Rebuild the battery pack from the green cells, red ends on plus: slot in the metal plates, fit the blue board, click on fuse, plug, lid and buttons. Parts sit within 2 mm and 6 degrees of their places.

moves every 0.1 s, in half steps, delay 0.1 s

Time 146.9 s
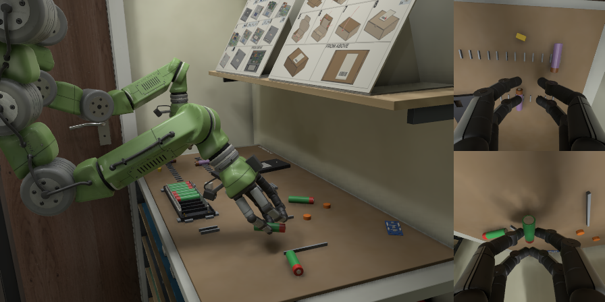C514 R517588445559580488522499598014t519486647i518515647m482505646r482493646e409563439 L456584598500600500467500594025t518521647i518480647m482479647r482520647e398539550

R428488586510476503500t500510496i501485494m500488494r500512494
R426490592513474503500t500511495i501483493m500486493r500513493
R423492595513474503500t500512495i501481492m500484492r500515493
R422494597512474502500t500514494i501479491m500482491r500517492
R422500597513474500500i501479490r500517491
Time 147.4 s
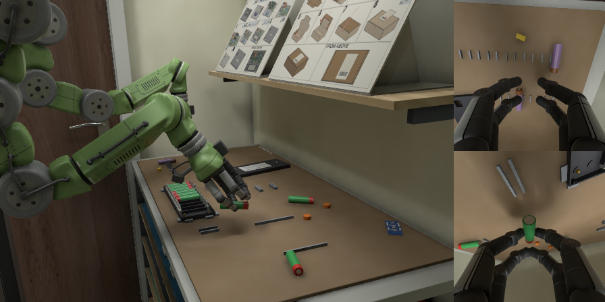C514 R499585468557581508501490599013t519486646i518515647m482505646r482494645e398562435 L456584598500600500467500594025t518521647i518480647m482479647r482520647e398539550

R422504597513474500500i501479491
R423504595513474500500i501480491
R426506592514474498500
R434508583513476497500i501480491
R442508572513480497500i501480491
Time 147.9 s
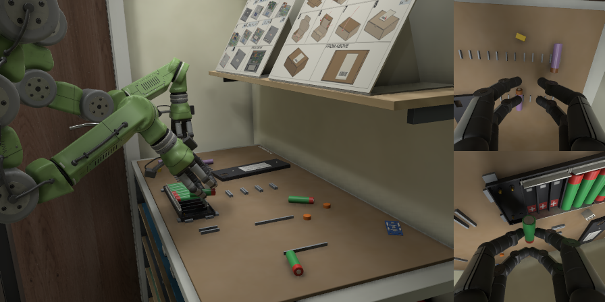C514 R480586493555579528480480596012t519486646i518515647m482505646r482494645e392561426 L456584598500600500467500594025t518521647i518480647m482479647r482520647e398539551

R456510552510486498500i501480491
R470514535507490498500i501480491
R483514517t500513494i501481491m500483491r500516492
R492510507t500509496i502487494m500489494r500510495
R497504500502498501500t500506498i502491497m500493497r500506498
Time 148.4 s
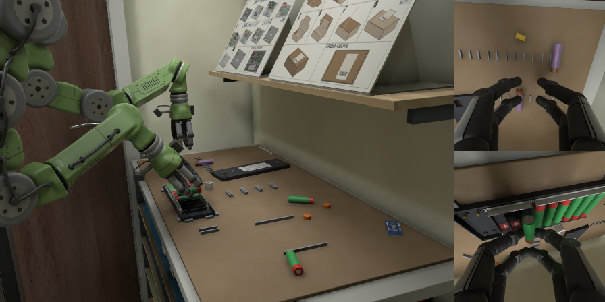C514 R472589504553576537471476593012t519486646i518515647m482505646r482494645e393561421 L456584598500600500467500594025t518521647i518480647m482479647r482520647e398539551

Ri502491497r500507497
R498500499i502490497r500507497
Ri502490497
Ri502490496
Ri502490496
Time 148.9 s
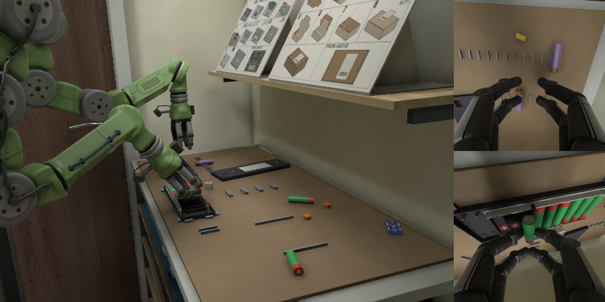C514 R471590504552576538470475592014t519486647i518515647m482505646r482493646e393561421 L456584598500600500467500594025t518521647i518480647m482479647r482520647e398539551

Ri502490496
Ri502490496
Ri502491496
Ri502491497
Ri502491497
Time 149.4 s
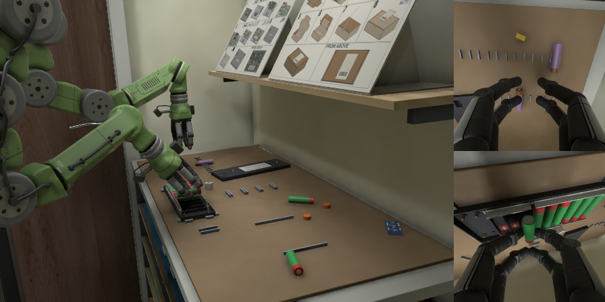C514 R471590504552576538470475592013t519485647i518515647m482505646r482493646e393561421 L456584598500600500467500594025t518521647i518480647m482479647r482520647e398539551

Ri502490497
R498500499501502496500i503490496
R497502497503502490500i503490496
R496504499504502488500i503490496
R494506498503500490500t499507497i503491497
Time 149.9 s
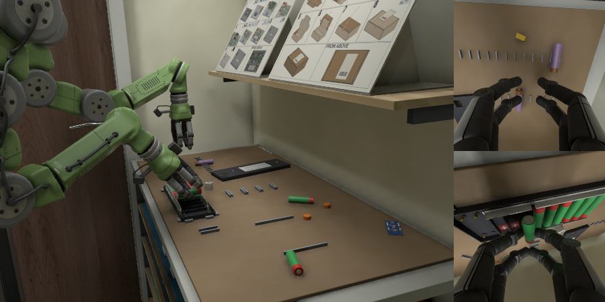C514 R471590504556574538470476592013t519486647i518515647m482505646r482493646e392561420 L456584598500600500467500594025t518521647i518480647m482479647r482520647e398539551

R497506497i503491497
R495506496i503491497
R496506499499500504500i503490497
R498506499497500510500i503490497
R500506500496500512500i503490496
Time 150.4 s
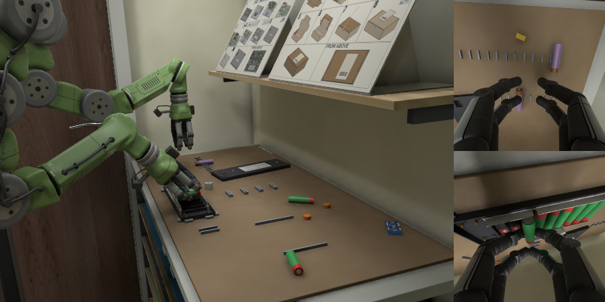C514 R471592504558572538469476592014t518486647i518515647m482505646r482493646e392560417 L456584598500600500467500594025t518521647i518480647m482479647r482520647e398539551

R500506500497500510500i503490496
R500506500i503490496
R501504498i503490497
Rt500504498i502495498m500496498r500504498
Rt500501500i500499500m500499500r500501500
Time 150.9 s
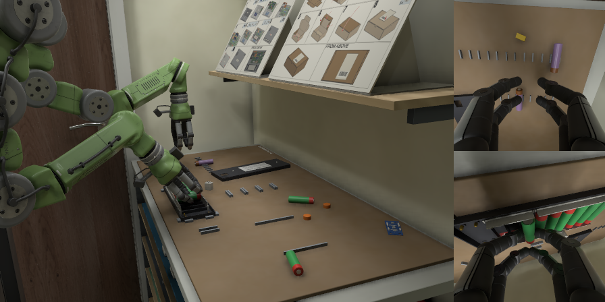C514 R471593504553577537471475593013t518486647i518515647m482505646r482493646e393561420 L456584598500600500467500594025t518521647i518480647m482479647r482520647e398539551

Rt500499500i500501500m500501500r500499500
Rt500499500i500502500m500502500r500498500
Rt500498500i500503500m500502500r500498500
Rt500497500i500504501m500503500r500497500
Rt500495500i500508500m500510500r500490500
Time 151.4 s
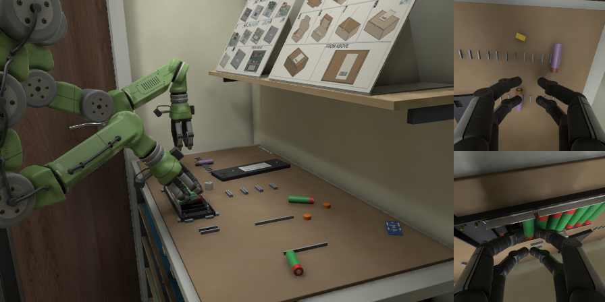C514 R471594504553577537471475593016t518484647i518516646m482507646r482491646e393561420 L456584598500600500467500594025t518521647i518480647m482479647r482520647e398539551

Rt501498499i500509500m500511500
hold
Rt501501500i500508501
Ri500508502
Rr500499500
R497498500
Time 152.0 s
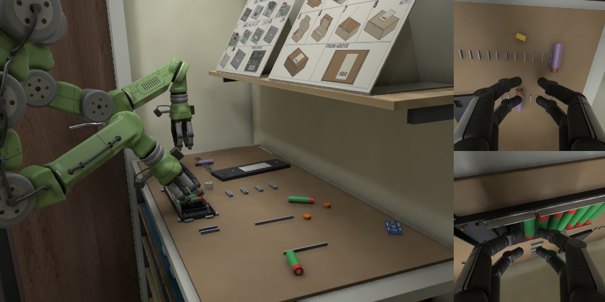C514 R471594503553577537471476593023t519481646i518520645m482519646r482482646e393561420 L456584598500600500467500594025t518521647i518480647m482479647r482520647e398539551

Ri500508502
R499498502i500508502
Ri500508502
Ri500506502
R498498499i500501501
R498494499i500494499
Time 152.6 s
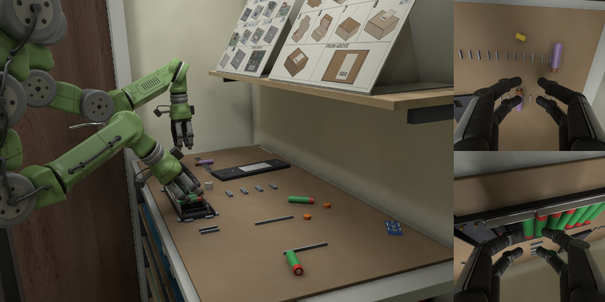C514 R471594504552577537471476593031t519481647i518528648m482519646r482481646e393561421 L456584598500600500467500594025t518521647i518480647m482479647r482520647e398539551

R501486498t500499500i500493499m500501500r500499500
R507474498499502502500i500494499
R524468496497508500500m500501500
R551472495493514499500
R576480495490522500500
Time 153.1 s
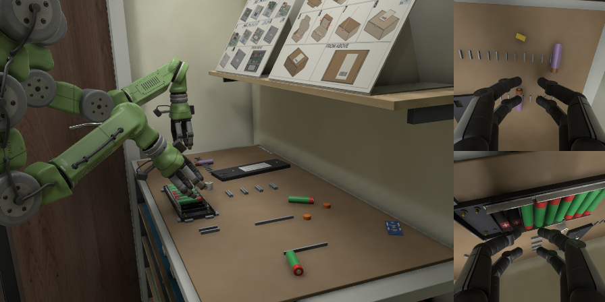C514 R475588503554577534474477594025t519480647i518521647m482520646r482480646e394561423 L456584598500600500467500594025t518521647i518480647m482479647r482520647e398539551

R597486494487528500500
R613490493486532499500
R620492491485534496500
R623496491485534493500
R623498491485534493500
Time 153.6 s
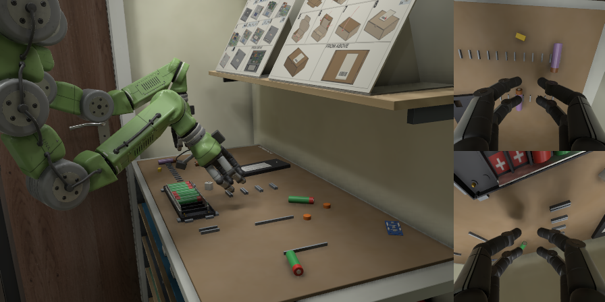C514 R502586501560579510499488599025t519480647i518521647m482520646r482480646e410563443 L456584598500600500467500594025t518521647i518480647m482479647r482520647e398539551

R621502490486534492500
R618506490487532487500
R610510491488530486500
R596508493490526487500
R576508495493520489500
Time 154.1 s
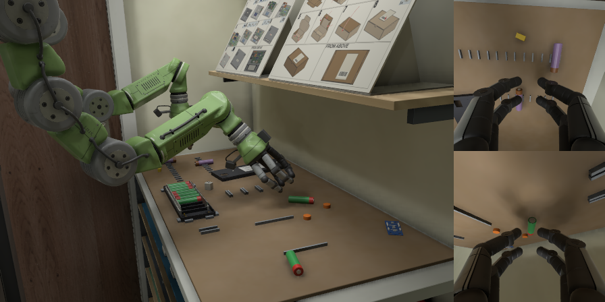C514 R531587499565574485524498597025t519480647i518521647m482520646r482480646e431557460 L456584598500600500467500594025t518521647i518480647m482479647r482520647e398539550

R549514496493512492500
R527516496497506495500
R510514498
R501506498
hold
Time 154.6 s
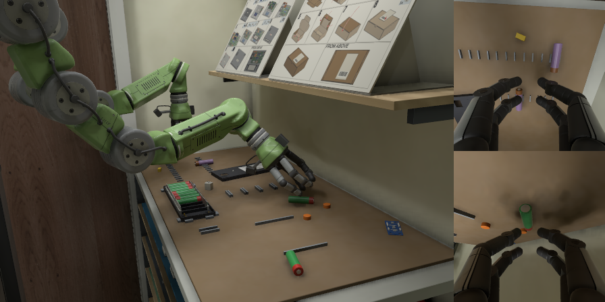C514 R543590498567570475535500594025t519480647i518521647m482520646r482480646e440553466 L456584598500600500467500594025t518521647i518480647m482479647r482520647e397539550

hold
R498500499
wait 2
R498502496500498500500
R498506493501496498500
R499514492501496498500
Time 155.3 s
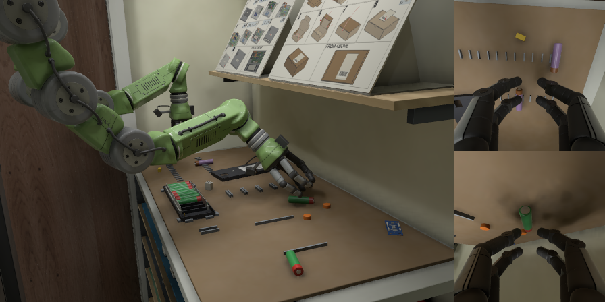C514 R543591498568570475534500594025t519480647i518521647m482520646r482480646e440553465 L456584598500600500467500594025t518521647i518480647m482479647r482520647e398539550

R499520494500496500500t500503500i500497500m500497500r500502500
R500522497t500505500i500495500m500495500r500504500
R500518500t500505500i500495500
Rt500505500i500495500m500495500r500504500
R498500499t500502500i500495500m500495500r500504500
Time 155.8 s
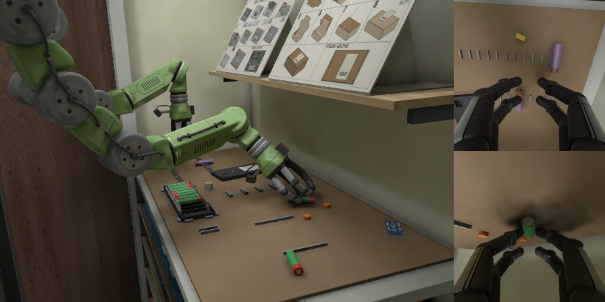C514 R543596497568570477532500595018t519484647i518518647m482517647r482482646e439554464 L456584598500600500467500594025t518521647i518480647m482479647r482520647e398539550

Rt499500500i500500499m500495500r500504500
Ri500500499m500495500r500504500
Rm500495500r500504500
Rm500495500r500504500
Rm500495500r500504500
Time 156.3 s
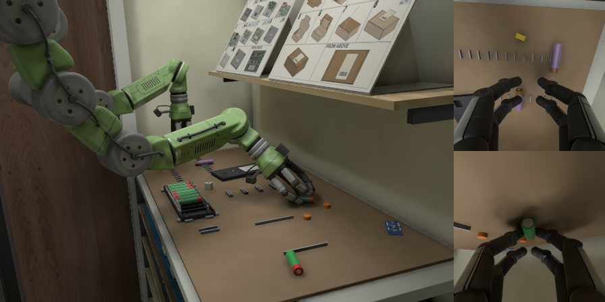C514 R543596497568569477532500595017t518484647i518517647m482509647r482488646e439554464 L456584598500600500467500594025t518521647i518480647m482479647r482520647e398539550

Rr500504500
Rt501500500r500504500
Rt501502499i500498499m500498499r500501499
Rt500507497i500491497m500490495r500508496
R498496499t500512495i500484494m500483491r500515492
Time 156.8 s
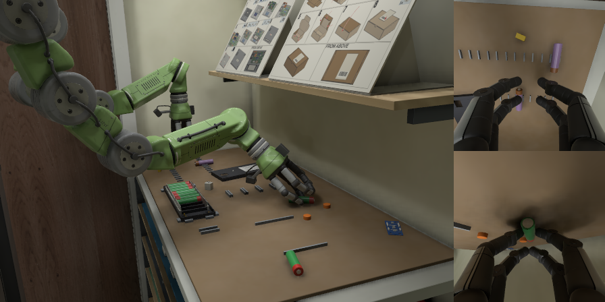C514 R543596497568569477532500595016t519484647i518517646m482506647r482492647e439554464 L456584598500600500467500594025t518521647i518480647m482479647r482520647e398539550

R498490499t500514494i500480492m500480489r500519490
R494476498
R487464497503498500500
R463458498504490501500m500482490r500518491
R437462498506484505500
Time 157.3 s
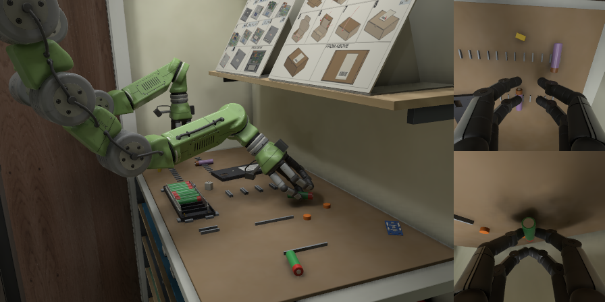C514 R542592497568570478531499595013t519486646i518515646m482504646r482493646e438555463 L456584598500600500467500594025t518521647i518480647m482479647r482520647e398539550

R410470497509478505500
R392480497512474504500
R380490496512470504500
R374494496513468503500
R372498497514468501500
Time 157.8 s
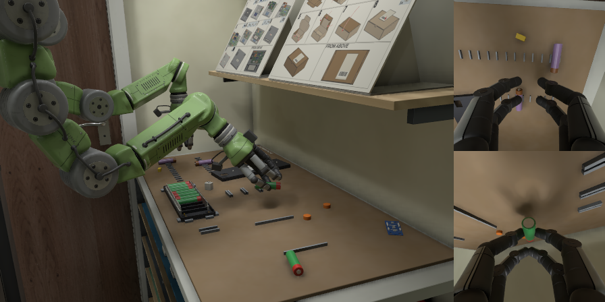C514 R523586497568573495514493599013t519486646i518515646m482504646r482493646e420561451 L456584598500600500467500594025t518521647i518480647m482479647r482520647e398539550

R373500498514468501500
R376504498514468498500
R382506497514470496500
R393508499514472496500
R409508498511476496500
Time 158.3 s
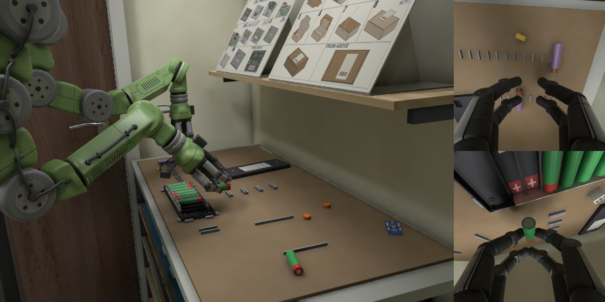C514 R488585498566571525484480597013t519486646i518515646m482504646r482493646e396562428 L456584598500600500467500594025t518521647i518480647m482479647r482520647e398539551

R434512499508484496500
R460516499505490497500
R480516499503494500500
R492510501
hold
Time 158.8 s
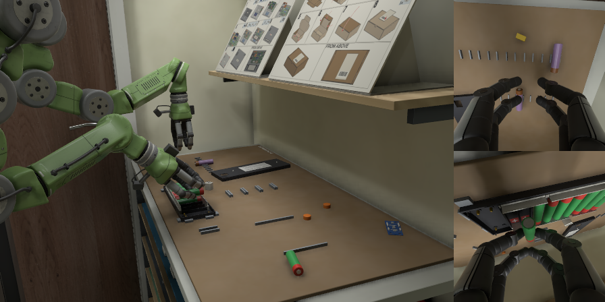C514 R473588498564567538471475592013t519486646i518515646m482504646r482493646e388558413 L456584598500600500467500594025t518521647i518480647m482479647r482520647e398539551

R498502499
hold
hold
hold
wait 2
R497502497502502494500
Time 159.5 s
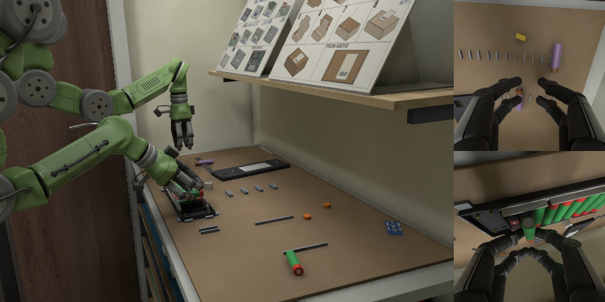C514 R473589498563567538471475592013t519486646i518515646m482504646r482493646e387558413 L456584598500600500467500594025t518521647i518480647m482479647r482520647e398539551

R494506498503502490500
R493508497503500490500
R494508498503500493500
R494506498
R496504499500500500500
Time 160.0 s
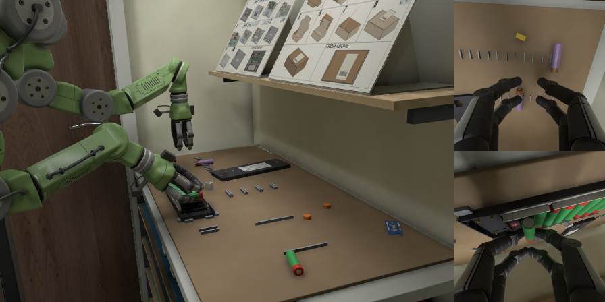C514 R472591498567563539470475592013t519486646i518515646m482504646r482493646e387557410 L456584598500600500467500594025t518521647i518480647m482479647r482520647e398539551

R497504497497500507500
R500506500496500512500
R500506500497500510500
R500506500497500507500
R500506500499500504500
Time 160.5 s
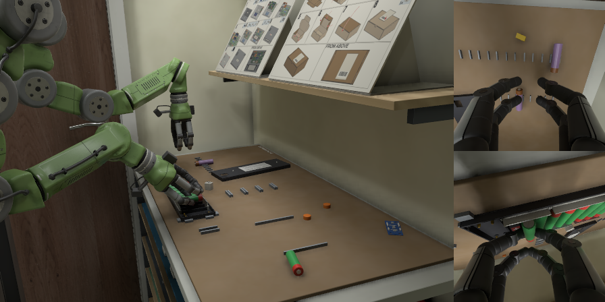C514 R472593498564567538471475592013t519486646i518515646m482504646r482493646e387558412 L456584598500600500467500594025t518521647i518480647m482479647r482520647e398539551

R500504500t500510496i501486494m500486493r500514494
Rt500503499i500495498m500495498r500505498
R500500497t500499500i500501500m500501500r500499500
Rt500499500i500501500m500501500r500499500
R498500499t500499500i500502500m500502500r500498500
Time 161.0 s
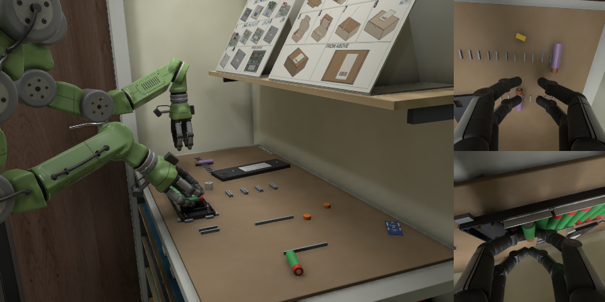C514 R472594498563568538472475593014t519486646i518515646m482504646r482492646e387558413 L456584598500600500467500594025t518521647i518480647m482479647r482520647e398539551

Rt500498499i500503500m500502499
Rt500495500i500506501m500507500r500493500
Ri500508501m500512500r500491500
Rt500498500i500509501m500511500
Rt500501500i500510501m500508500
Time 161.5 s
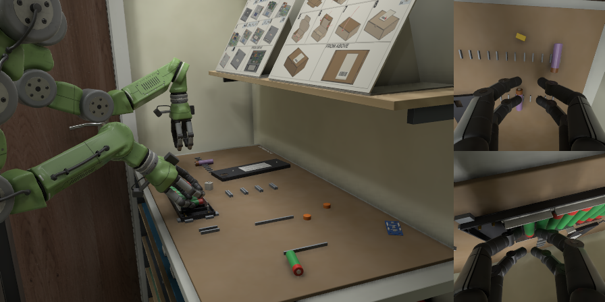C514 R472594498563568538472475593022t519480646i518518645m482512646r482486646e387558413 L456584598500600500467500594025t518521647i518480647m482479647r482520647e398539551

Rt500501500i500510501r500498500
R497498500i500510502
hold
hold
Ri500505502
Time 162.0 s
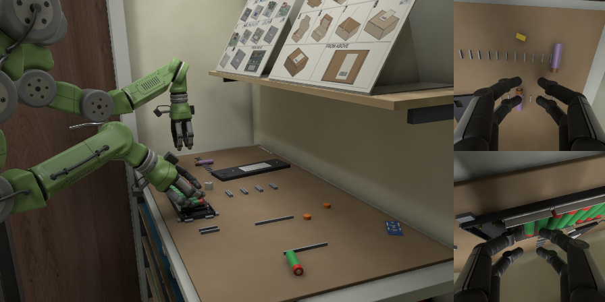C514 R472593498563568538472475593029t519481646i518526646m482519646r482481646e387558413 L456584598500600500467500594025t518521647i518480647m482479647r482520647e398539551

R500498500i500496500
Ri500492499
Ri500490499
R497494497
R498490496t500499500m500501500r500498500
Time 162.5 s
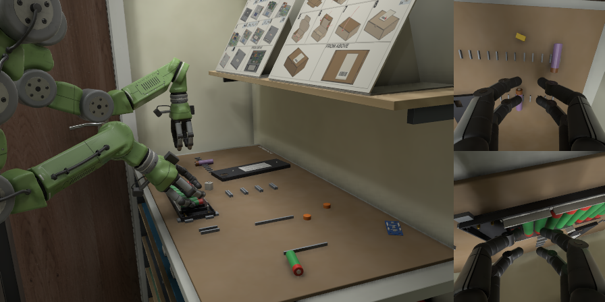C514 R472593498563568538472475593028t519481646i518524647m482520646r482481646e387558413 L456584598500600500467500594025t518521647i518480647m482479647r482520647e398539551

R503478493497498500500i500495499
R511466483492494501500i500499499
R527468460480484502500i500501500
R543478434468474505500
R557484413459464506500
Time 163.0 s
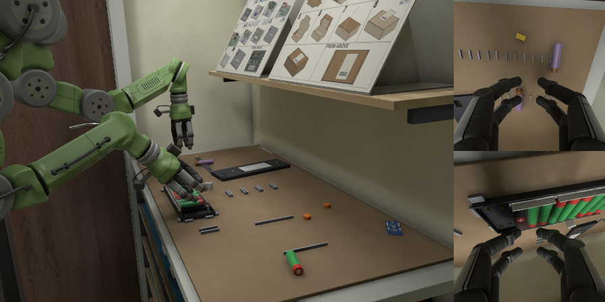C514 R475588494560571536467481592024t519480646i518519646m482520646r482479646e385558416 L456584598500600500467500594025t518521647i518480647m482479647r482520647e398539551

R567488400455456508500
R574494392454452509500
R578496388454448512500
R579498386455446515500
R579500386457444515500
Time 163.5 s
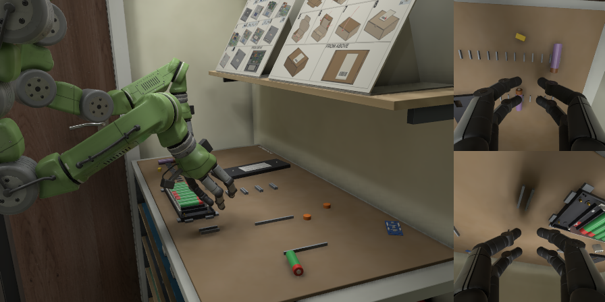C514 R492586469542587526434509574025t519480646i518520646m482520646r482479646e396560436 L456584598500600500467500594025t518521647i518480647m482479647r482520647e398539551

R576504387461444517500
R575508388464442520500
R575510388468442521500
R574512392471444520500
R566512402474448520500
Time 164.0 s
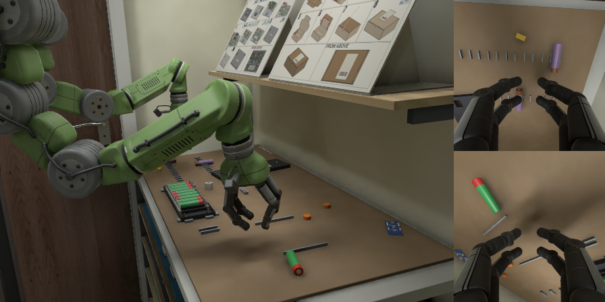C514 R511588440517598513405513528025t519480646i518520646m482520646r482479646e428553437 L456584598500600500467500594025t518521647i518480647m482479647r482520647e398539550

R556512417479454519500
R540514437486466514500
R524516460491478508500
R511514480493488502500
R502510494
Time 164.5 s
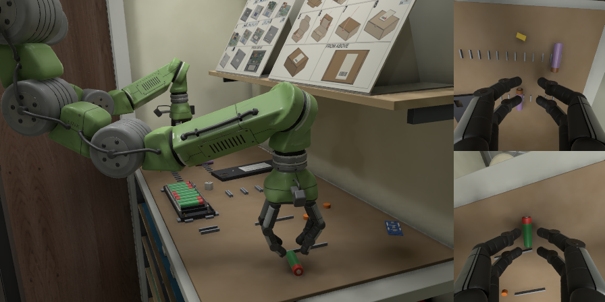C514 R523592421500600502400500492025t519480646i518520646m482520646r482479646e448543432 L457584598500600500467500594025t518521647i518480647m482479647r482520647e398539550

hold
R499500502
hold
hold
hold
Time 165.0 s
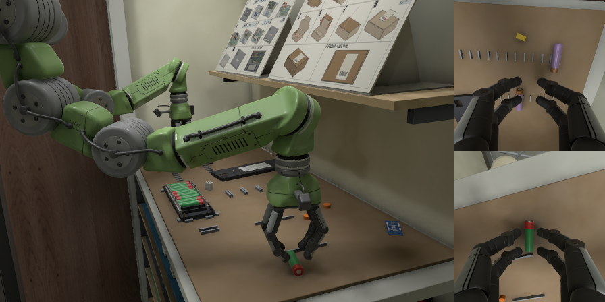C514 R524593420500600500400500490025t519480646i518520646m482520646r482479646e449544432 L456584598500600500467500594025t518521647i518480647m482479647r482520647e398539550

R497510500500502500500
R499520502t500502500i500497500m500498500r500502500
R499526502500502500500t500505500i500495500m500496500r500504500
R500522500
R497514500t500505500i500495500m500496500r500504500
